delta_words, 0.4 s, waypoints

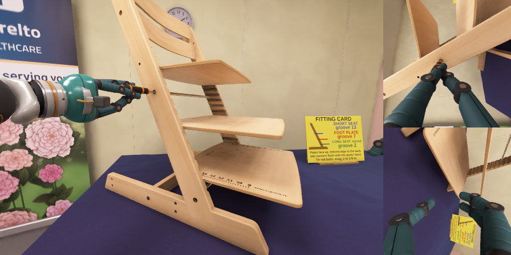R 389 121 292, -25 49 83, -16 -87 47, 46, tips 0 -32 145, 12 31 147, -12 31 146. L -156 -12 401, 47 -3 88, -10 99 9, 0, tips 0 -9 148, 12 -8 156, -12 -32 158. Base. Head 0 9. Camera 361, 0 15 99, 100 0 0

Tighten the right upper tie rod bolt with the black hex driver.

R down 1 away 1 tipaway 0t500500500i500500500m500500500 L left 2 up 3 away 6 tipaway 5 cw 1 tipleft 10t500462467i500503498m500559480 B500500500
